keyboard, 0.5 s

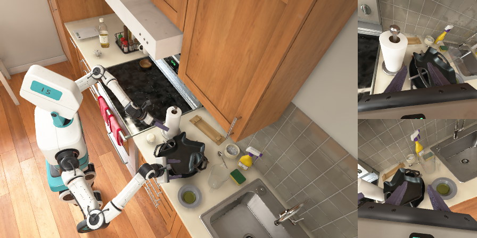R 137 1232 623, 64 65 41, 13 43 -89, 70. L 47 1243 916, 75 65 6, 43 -42 -80, 70. Base. Camera 1473, 9 78 62, 99 -11 0

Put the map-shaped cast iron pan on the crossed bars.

esc
